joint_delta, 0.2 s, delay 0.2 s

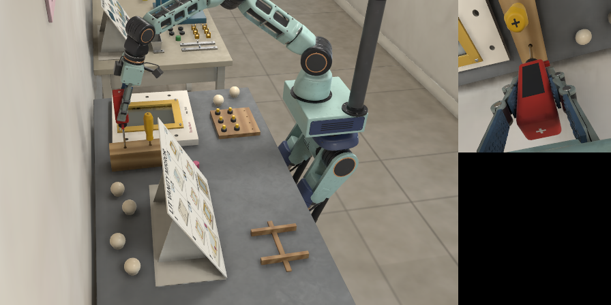R joints 22 52 55 70 -50 64 32, 705 70 217, 28 0 -96, -1 100 0, 41. Torso joints 374. Base. Camera 698 1521 1109, -19 -78 -59, -98 21 3

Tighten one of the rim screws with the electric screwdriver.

R599419537617536475493490 T501 B500500500
